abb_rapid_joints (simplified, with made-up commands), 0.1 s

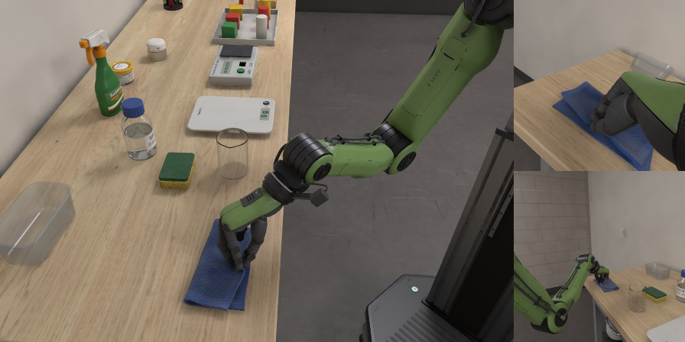R joints 21 10 97 -70 35, 634 -236 926, 29 17 -94, 85 -49 17, 0, tips 14 36 125, 22 48 125, 7 49 126, -10 40 65. Torso joints 737. Camera 928 170 1551, -49 -59 -64, -77 64 -1
MoveAbsJ [21.2,10.4,97.1,-69.7,34.7], v10, fine, tool0;
g_MoveTo 0.0;
Set_thumb [14.3,36.5,125.2];
Set_index [21.6,47.9,124.8];
Set_middle [7.2,49.2,126.4];
Set_ring [-9.9,40.4,64.9];
Set_torso [737.0];

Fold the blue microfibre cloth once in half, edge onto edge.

Set_thumb [21.2,81.7,99.2];
Set_index [15.7,26.5,113.2];
Set_middle [3.0,27.1,111.4];
Set_ring [-9.9,40.3,60.8];
